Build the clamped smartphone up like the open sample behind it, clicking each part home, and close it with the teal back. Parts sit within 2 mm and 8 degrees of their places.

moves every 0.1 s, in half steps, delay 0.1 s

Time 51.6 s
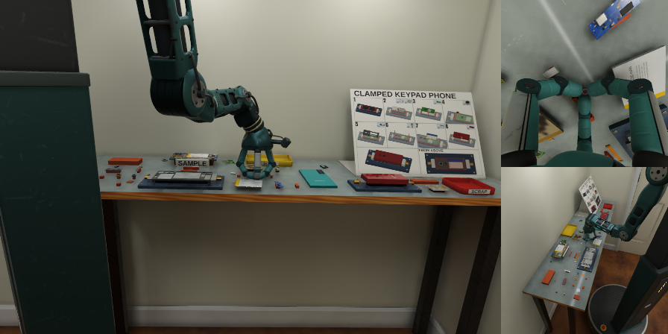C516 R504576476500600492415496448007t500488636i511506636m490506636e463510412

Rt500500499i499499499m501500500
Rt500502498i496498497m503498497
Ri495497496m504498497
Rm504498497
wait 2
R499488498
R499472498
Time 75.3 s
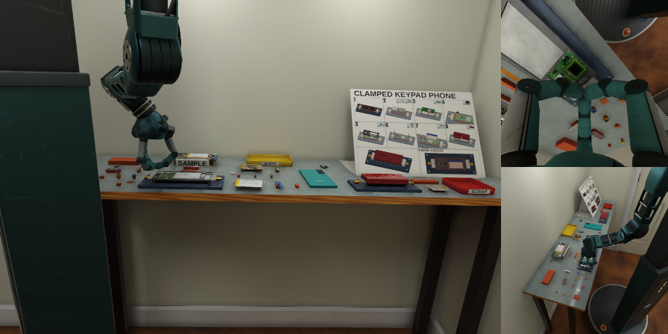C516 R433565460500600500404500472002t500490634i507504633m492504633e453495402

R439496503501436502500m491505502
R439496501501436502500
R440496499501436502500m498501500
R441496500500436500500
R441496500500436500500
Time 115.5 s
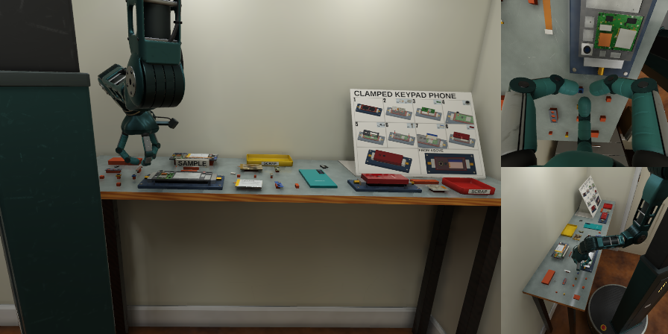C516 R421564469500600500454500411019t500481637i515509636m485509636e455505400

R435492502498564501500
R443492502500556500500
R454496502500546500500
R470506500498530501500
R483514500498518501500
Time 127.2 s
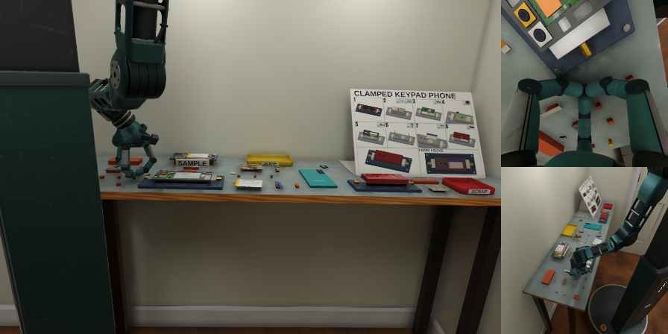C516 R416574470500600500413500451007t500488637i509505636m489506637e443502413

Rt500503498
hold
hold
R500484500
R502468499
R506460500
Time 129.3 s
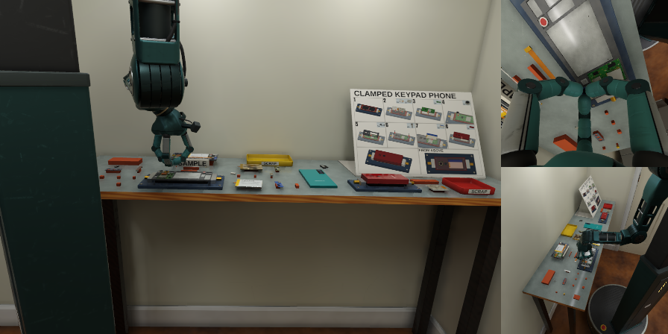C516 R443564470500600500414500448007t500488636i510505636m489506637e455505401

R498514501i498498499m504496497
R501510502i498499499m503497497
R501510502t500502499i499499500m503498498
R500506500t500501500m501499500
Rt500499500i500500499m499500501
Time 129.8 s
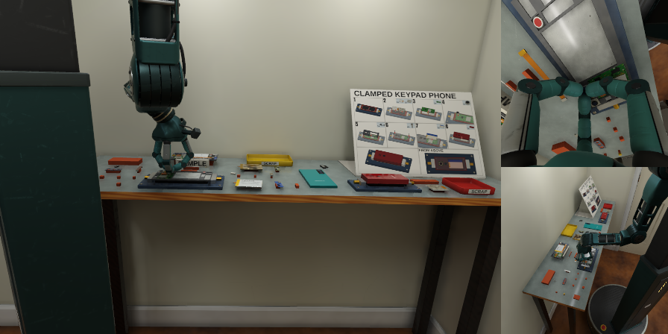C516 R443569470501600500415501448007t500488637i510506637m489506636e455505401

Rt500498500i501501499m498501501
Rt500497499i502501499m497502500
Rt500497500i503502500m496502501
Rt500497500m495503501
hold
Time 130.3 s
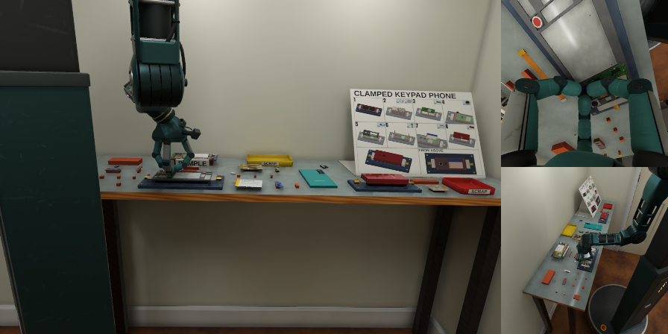C516 R443569470501600500415501448011t500486636i512507636m488507635e455505401

Rm496503502
hold
Rm497502502
hold
Rm497502502
R500500500
R500492500
R500486500500502500500t500503500i498499500m500500502
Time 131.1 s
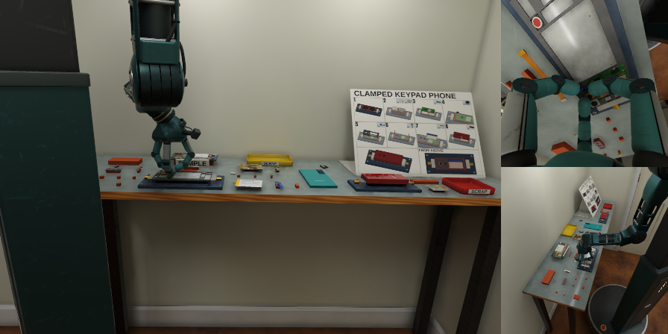C516 R443569469501600500415501448017t500484636i513508636m484509636e455505401

R500488500500514500500t500505500i496498500m504497500
R500496500500528500500t500505500m505497499
R499502503500534500500t500505500i496498500m506497499
R499502503500536500500t500504500i496497500m505497499
R500502500500536500500t500504500i496498500m505497500
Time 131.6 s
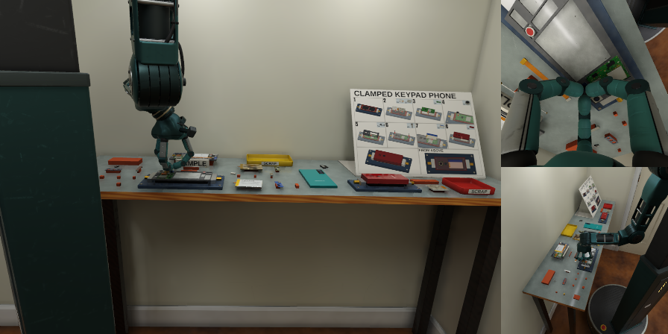C516 R443567470501600500406500466006t500490637i509505637m489507637e454505404

R500502500500534500500t500505500i496497500m505497500
R501504497498534501500m504497500
R500502500500534500500t500501499i498499499m501499499
R500508500500520500500t500504497i495497496m504498497
R500512500500506500500
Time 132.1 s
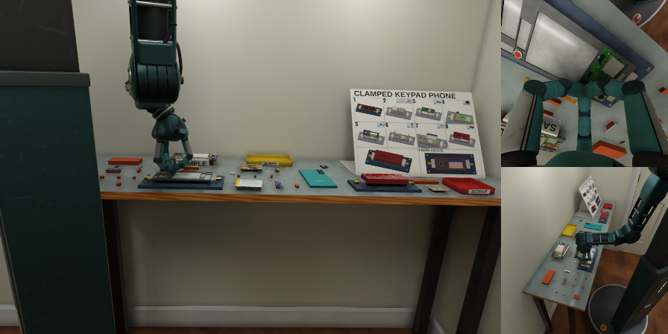C516 R443568470500600500400500497000t500492638i507504638m492504638e452504409

R501516497t500508495i490494492m509495493
R501520496t500516487i479488480m520489481
R499524496t500523479i472484467m527484468
R499528496t500524479i471483466m528484467
R499528496
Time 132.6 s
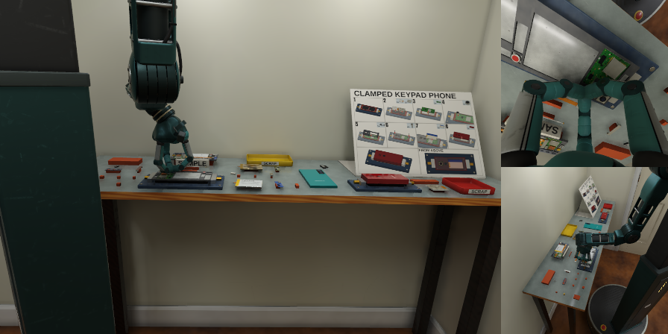C516 R443570470501600501400501498000t500494635i506504635m494504635e452504409

Rt500523480
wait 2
R499506496
R499488496
R499486496t500523478
R498490501t500522478
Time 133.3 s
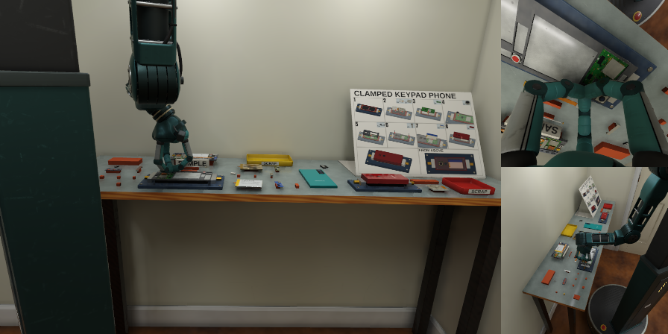C516 R443569469500600500400500498000t500494636i506503636m494503636e452504409

R495492508500500500500t500514486i480488477m519489478
R491490516t500495497i499499493m501500493
R492494514t500482501i514508500m486508500
R498500505t500480503i516509502m484509502
Rt500486503m486508504
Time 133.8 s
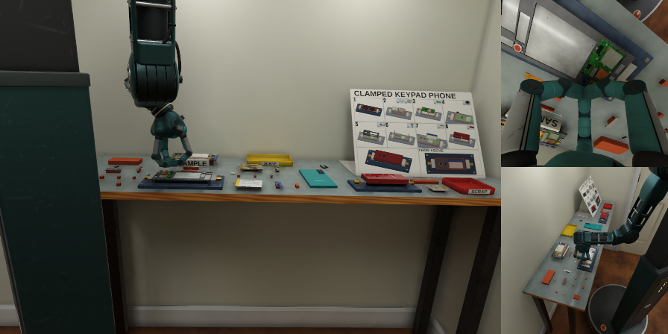C516 R442566471500600499400500498003t500489634i508504633m492505633e451504411

Rt500494500i508504501
Ri503502500
hold
hold
R484498502500492500500t500507500i496498500m504497500
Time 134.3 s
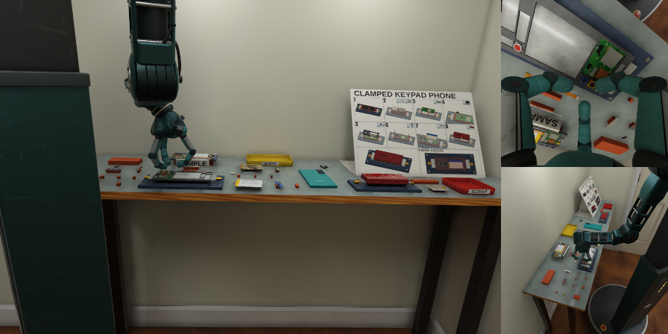C516 R442566471500600499400500498034t500474636i522513636m478512637e451504411

R465496502500484500500
R442494504500474500500i496498500m505497500
R426494506500466500500t500503500i496497500m505497500
R409496508500458500500t500503500i496498500
R398496507501454502500t500501499i496498498m504498498
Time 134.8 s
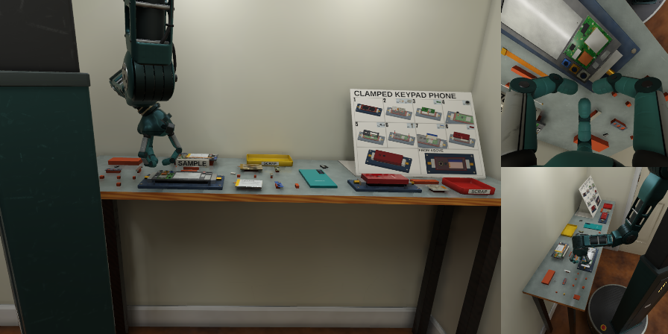C516 R431565472501600499402501480022t500481636i518510636m483510637e447503413

R394494507501452502500t500508495i488493492m512493492
R396494506501452502500t500501499i498499499m503499499
R396494508500452500500t500505497i493496496m507496495
R396494508500454500500t500497503i505503504m494504504
R396494508499454503500
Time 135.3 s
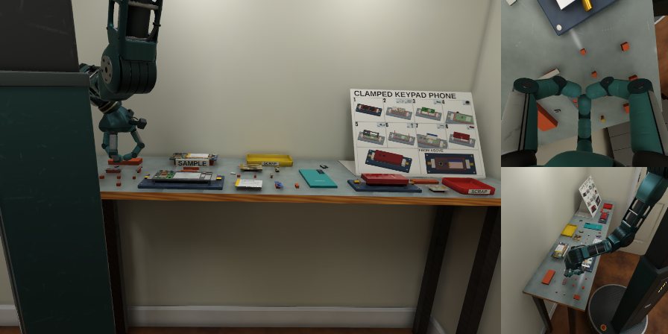C516 R403564474501600500420501440007t500486634i510506633m491505633e435500418

R400494507499454503500i505503504
R413494506501460502500
R429498505501468502500
R455506504501480502500
R475512503501488502500
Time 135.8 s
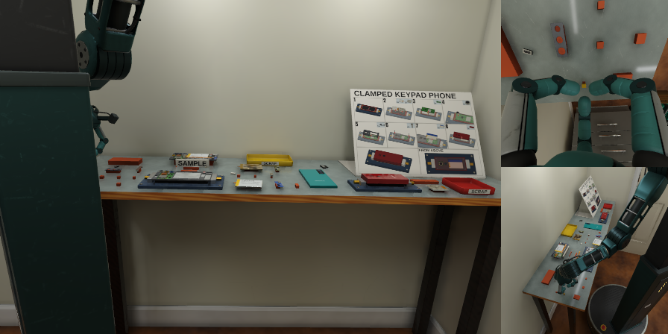C516 R378563476501600500448500414016t500484636i514508636m486508636e421493423

R492512501
hold
hold
hold
R500514500
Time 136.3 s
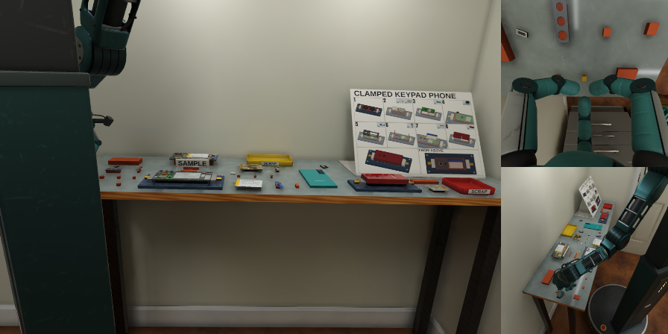C516 R375565476500600500453500412016t500484636i514508636m486508636e419492424

R501528502
R501532502
R501528502
R500522500500500500500
R501520497
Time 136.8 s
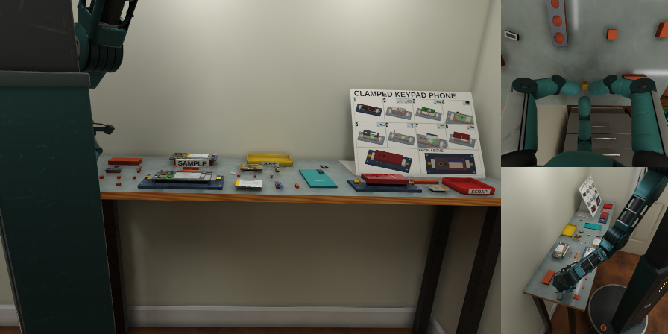C516 R375572477500600500453500412016t500484636i514508636m486508636e417490425

R501512497
hold
hold
Rt500503500i498499500m502499500
Rt500505500i496498500m504498500
Rt500505500
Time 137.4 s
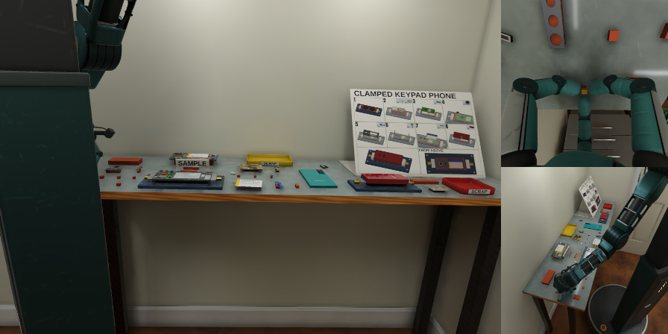C516 R375574476500600500453500412014t500485637i513508637m487508636e416489426

Rt500505500i496497500m504498500
Rt500504500i496497500m504498500
Rt500505500i496497500m504498500
Rt500500499i498499498m502499498
Rt500502497i496498496m504497496
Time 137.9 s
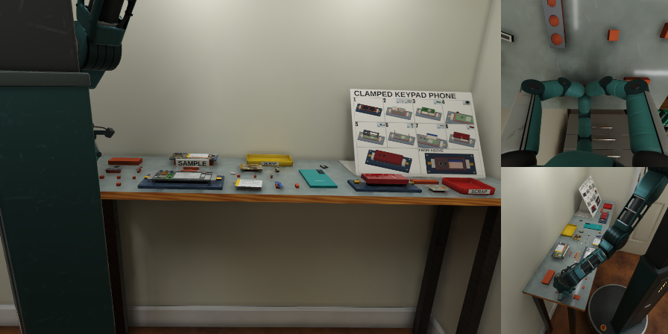C516 R375573477500600500453500412004t500491637i509505638m490506638e416489426

R500504500i495497495m505497495
hold
Ri496498497
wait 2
R500484500
R500468500
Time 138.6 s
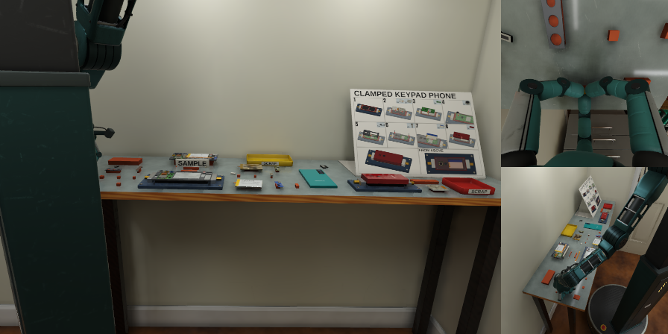C516 R375574476500600500453500412005t500490636i509505636m490506636e416489426

R506462500
R516464496
R530474493
R543486491
R564494487
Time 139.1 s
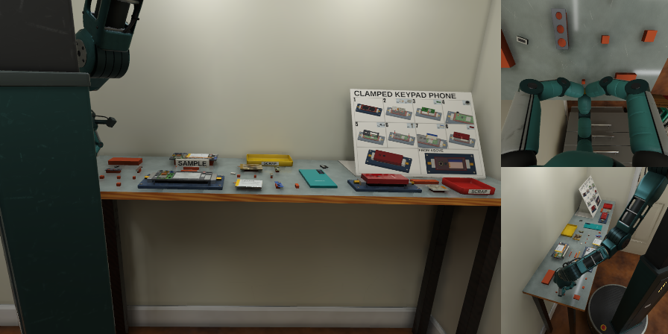C516 R378565476500600500453500412005t500490636i509505636m490506636e422494422

R581496483
R595496480
R602496477
R607496478500502500500
R607496478
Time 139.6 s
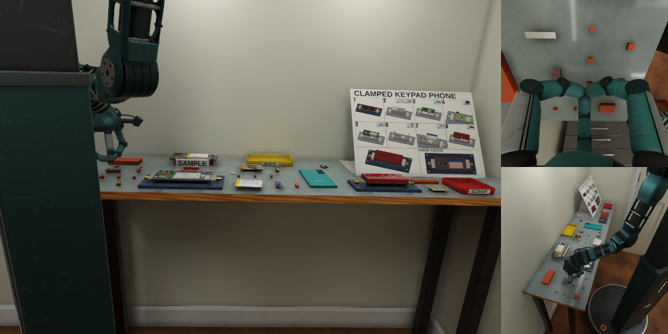C516 R400564471500600500453500412005t500490636i509505636m490506636e441502411

R605494479
R602496477
R591496482
R575498483
R547506489
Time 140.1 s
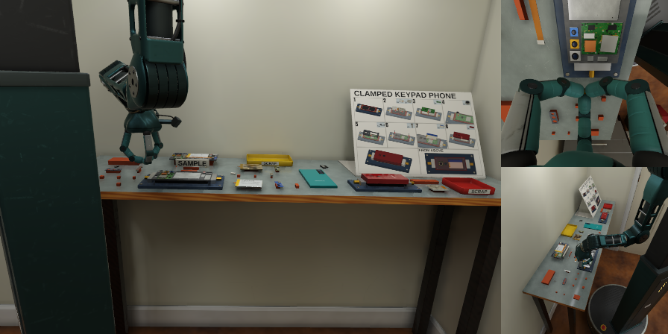C516 R428562465500600500452500412005t500490636i509505636m490506636e458505396

R526514495
R510512498
hold
hold
R500500500
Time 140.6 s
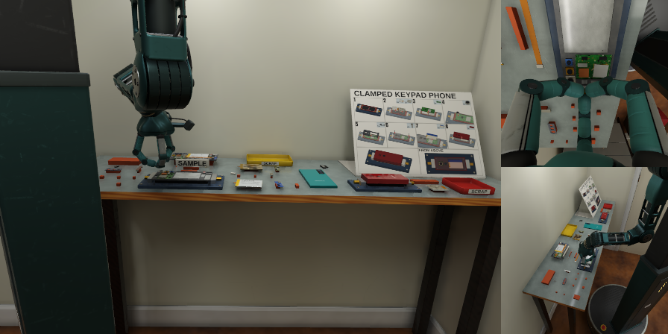C516 R435564464500600500452500412005t500490636i509505636m490506636e460505392

R500502500
R501510502
R501520502499500498500
R501520502
R500514500
R500512500
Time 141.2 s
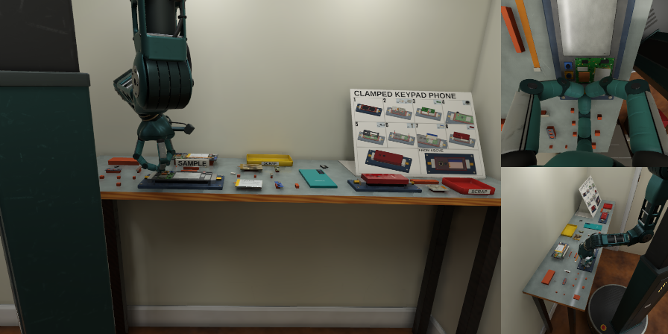C516 R435567464501600500452500412005t500490636i509505636m490506636e460505392

R500510500t500502499i497498498m504498497
R500506500t500501500i499499499m501499499
Rt500499500i501500500m499500500
Rt500498500i501501500m499501500
Rt500497500i502501500m498501500
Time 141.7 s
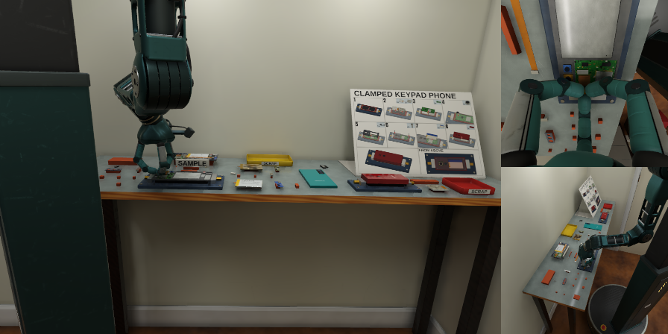C516 R435569464501600500452500412005t500490636i509505636m490506636e460505392

Rt500495500i504502500m496502500
hold
Rm498501500
Rt500497501
hold
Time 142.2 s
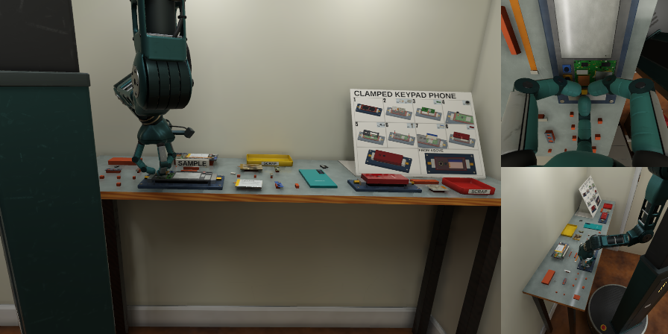C516 R435569464501600500452500412014t500486636i513508636m486508636e460505392

hold
R499492503t500497501
R499484503t500501501i498499500m502499500
Rt500505500i496498500m504498500
Rt500505500
R499502498t500505500i496498500m504498500
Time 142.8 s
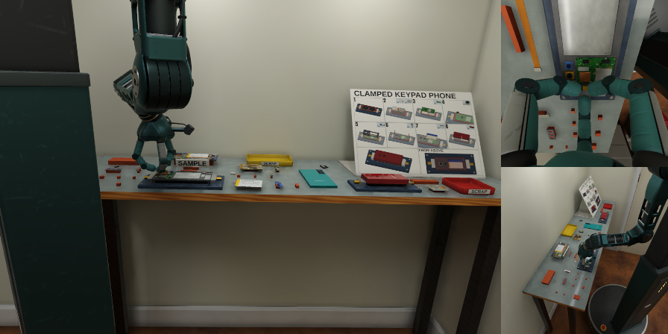C516 R435567464501600500452500412009t500487636i511506636m489507636e460505392

Rt500504500i496498500m504498500
R497502499t500504500i496498500m504498500
R498504501t500505500i496498500m504497500
R500508500t500500499i499499499m501499499
R502512499t500503498i496498497m504498497
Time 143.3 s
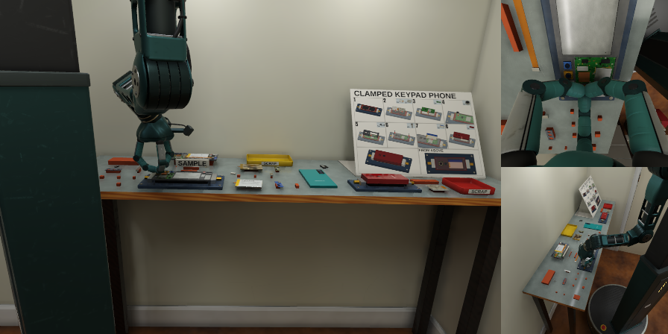C516 R435568464501600500452500412000t500492637i507504638m492504638e460505392

R501516497
R501516497t500507496i491495494m509495494
R501522497t500516488i480488481m520488481
R501526496t500523480i472484468m528484468
R501524496t500522480i472484468m528484468
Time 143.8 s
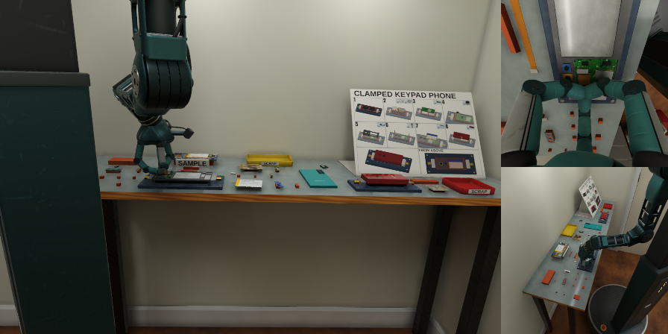C516 R435570464501600501452501412000t500494634i506504634m494504635e460505392

hold
hold
R501508496
R499492498
R488474507496504499500m528484467
R473460518497508499500m527484467
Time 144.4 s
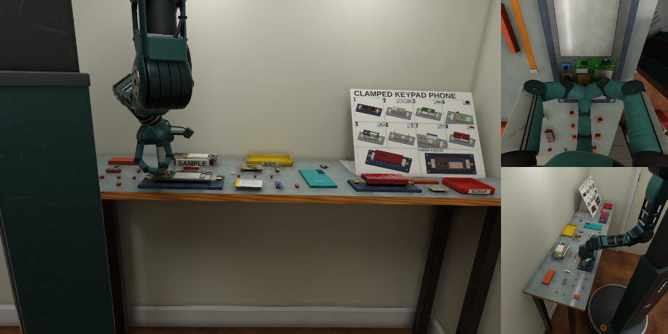C516 R435569464501600500452500412000t500494635i506503635m494503636e460505392

R456460531496514499500t500515486i479488477m521488477
R444464544494518500500t500500496i495497493m505497493
R433464554493520498500t500490501i507504500m492504500
R425464557492520496500t500489501i509505501m491505501
R425462557490522497500
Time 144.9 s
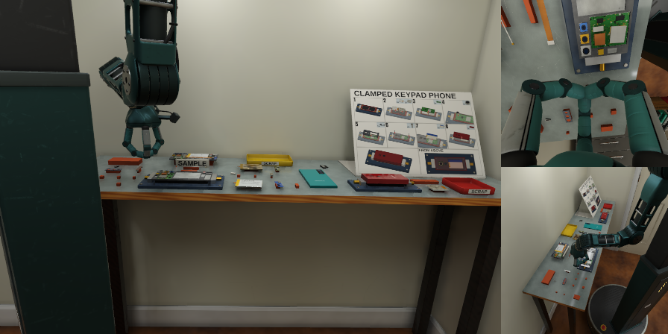C516 R422559473501600495441497419000t500491634i507504634m493504634e449504408

R425460557491522499500
R427460556493522498500
R428462554492520496500
R435466549494518496500
R447472541495516498500
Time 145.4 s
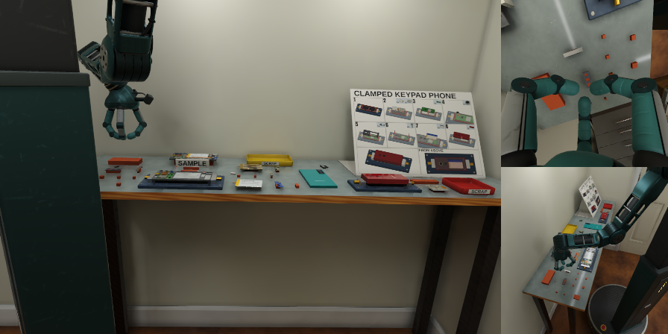C516 R402549488502599487426493433017t500483636i515509636m485508636e429493432

R462480529497512499500
R475486520497508499500
R486494509
hold
hold
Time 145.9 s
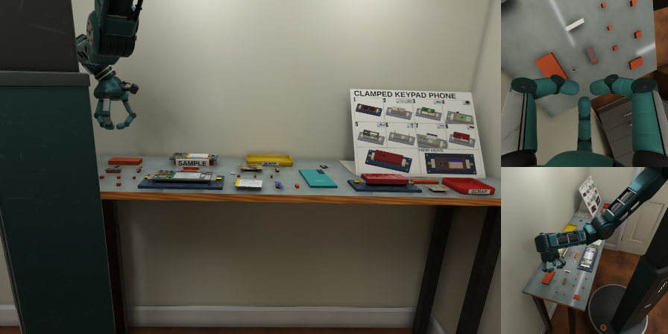C516 R393544495503599484420493441018t500483636i515509636m485508636e419481443

hold
R502504499
R502516499e502518499
R500532500e502536499
R500546500e500546500
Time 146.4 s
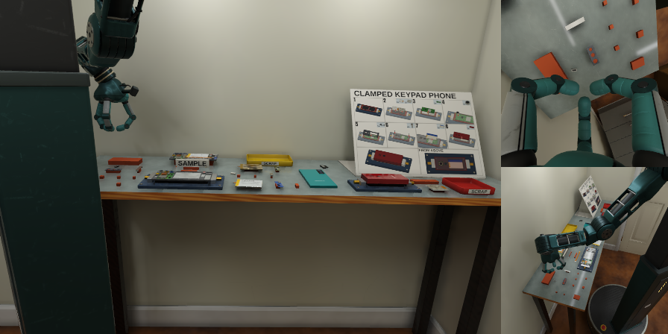C516 R393547495503599484420493441018t500483636i515509636m485508636e419482443

R500554500e500544500
R500550500e500542500
R500544500e500542500
R500542500e500542500
R500538500e502544499
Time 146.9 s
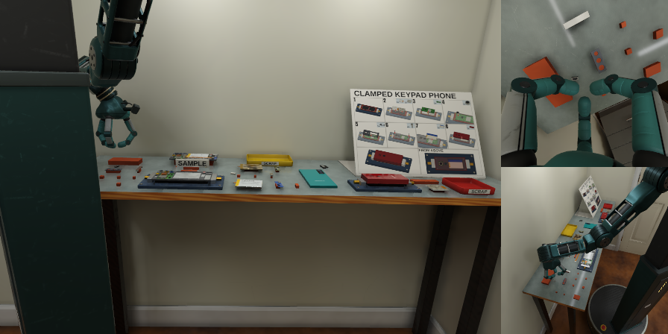C516 R393560495503599484420493441018t500483636i515509636m485508636e419494443

R500524500e502540499
hold
hold
hold
hold
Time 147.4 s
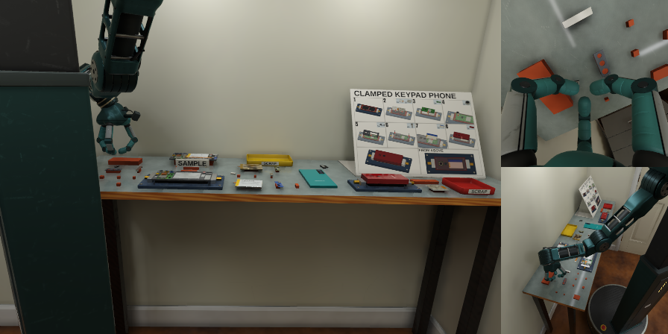C516 R393564495503599484420493441018t500483636i515509636m485508636e419501443

hold
R499512503503506503500t500501500i499500500m501500500
R499524504506510504500t500503499i497498498m503498498
R499532504508514505500t500502500i498499500m502499500
R498534507511516507500t500501499i498499499m502499499
R500530506508514505500t500502499i497498498m503498498
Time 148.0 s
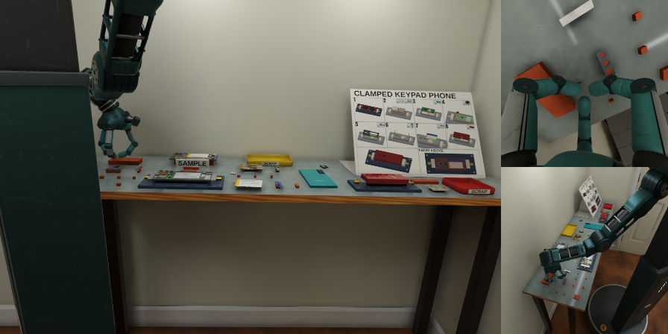C516 R392568496499599488416493446013t500485636i513507635m487507636e420502443

R499524504505508502500t500500501i499500500m501500500
R498522501503504501500t500502500i498499499m502499499
R497520499t500499501i502501502m498501502
R499512498t500500501i501501502
hold
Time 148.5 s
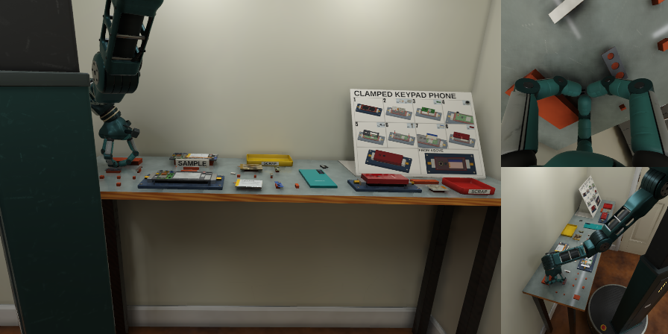C516 R392575497496600492413493452010t500486636i511507635m489506635e420502443

hold
Rt500505500i496497500m503498502
hold
Rt500505500i495497500
Rt500500499i495497499m503498501
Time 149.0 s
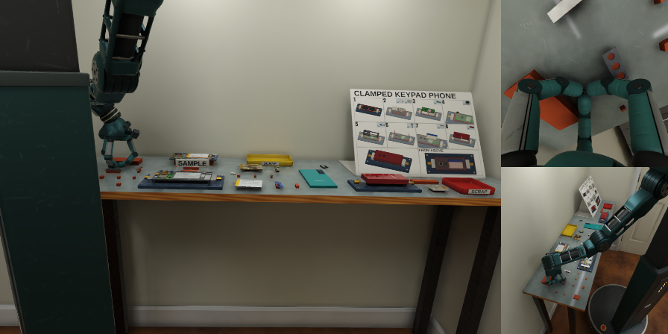C516 R392575497496600492413493452005t500489637i510506637m491505635e420502443

Ri495497500m503498501
Rt500499499m504498501
Rt500502499i499499499m501500500
Rt500504498i496498496m503498498
Rt500505498i496497495m503498497
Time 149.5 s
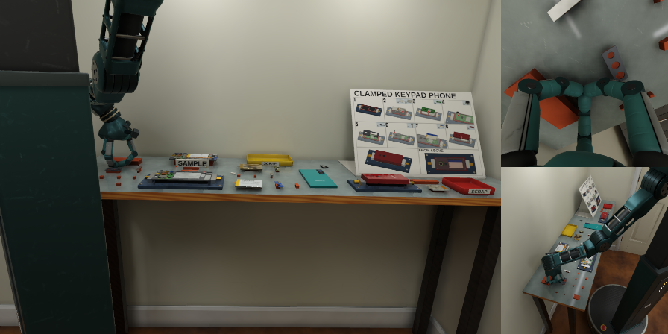C516 R392575497496600493413493452001t500489637i507504638m493504637e420502443

Rt500504498
hold
hold
R502498499t500508494i488493490m511494492
R500492500t500516487i479488479m520489481
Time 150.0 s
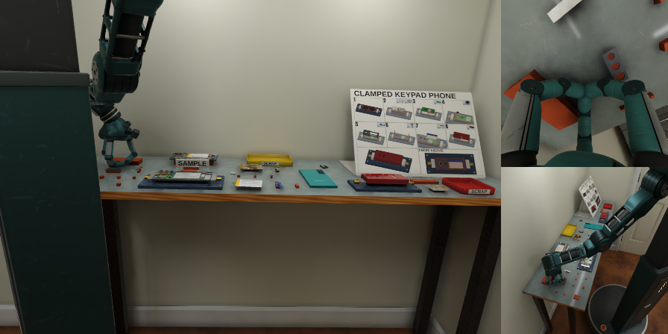C516 R392575497496600493413493452000t500491636i506504636m493504635e420502443

R500488500t500522479i472484466m527485468
R500484500m526485468
R499478504506500498500t500513486i480489477m519489478
R497472510509500495500t500498496i497498493m503498493
R497472510511500494500t500486502i511506501m489506501
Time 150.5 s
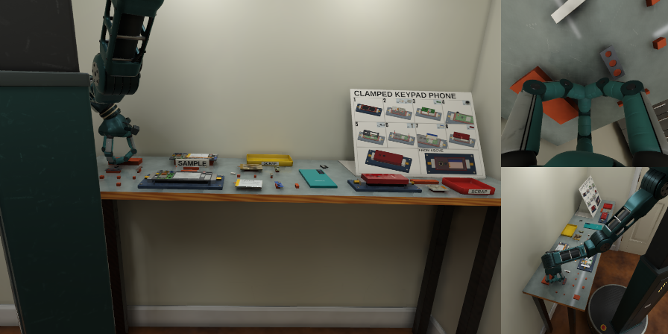C516 R392572497496600494413494452000t500494635i506503635m494504635e420503442

R496476508509500495500t500485503i513507502m488507502
R498486505
R499494503502500499500t500495501
Rt500499500
hold
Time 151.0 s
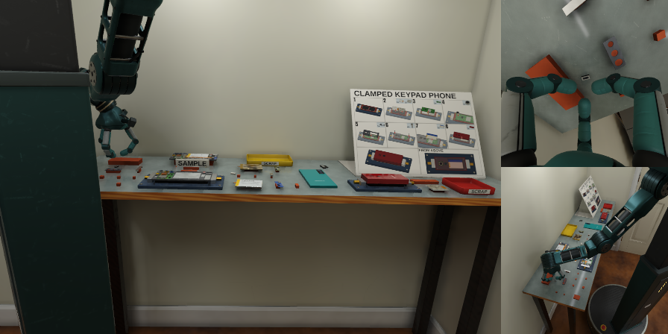C516 R391567499500600500413500452025t500479637i518510636m483510636e419503441

Rt500504500i497498500m502499500
R499496498504492499500t500504499i497498498m503498499
R499490496509482497500t500509495i489494493m510494493
R498490490517472494500t500501499i498499499m501499499
R498490488520462491500t500505497i492496496m507496496
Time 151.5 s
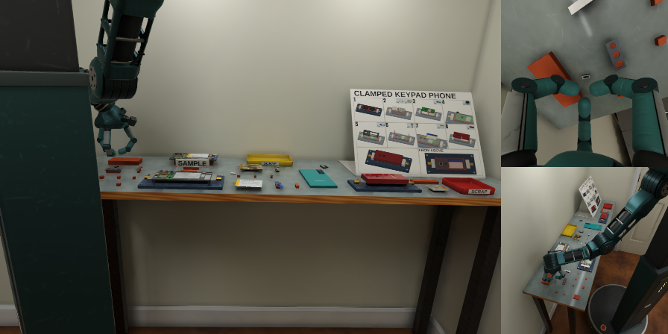C516 R391565499501600505417504444012t500485634i512507633m488507633e420505439

R497492486525454487500t500497503i504502504m497502504
R496490484525448482500
R496490484527446480500
R497490486526450478500
R497494486522458479500
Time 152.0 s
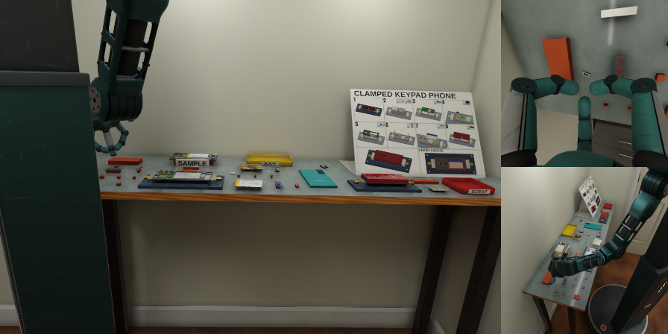C516 R390563496509595529452530418017t500483636i514508636m486508636e427515423

R496496489517464481500
R498506494510476488500
R499514498506488493500
hold
R500504500
